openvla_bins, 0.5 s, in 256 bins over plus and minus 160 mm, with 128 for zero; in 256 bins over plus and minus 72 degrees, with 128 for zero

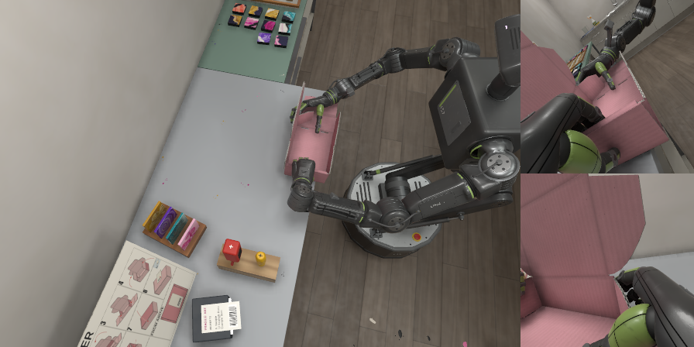R 176 -189 1355, -36 93 7, -89 -32 -31, 86, tips 28 -3 125, 20 97 125, 4 98 125, -12 92 122, -28 93 107. L 168 1 1243, 9 13 99, -16 98 -12, 12, tips 16 -36 123, 21 -62 125, 4 -64 125, -12 -67 121, -28 -69 109. Base. Camera 2025, -1 -43 -90

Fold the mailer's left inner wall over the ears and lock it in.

128 128 128 128 128 128 240 128 128 128 128 128 128 128 128 128 128 128 128 128 128 128 129 130 138 98 122 132 0 127 126 127 128 129 128 128 129 128 128 131 128 129 129 128 128 128 128
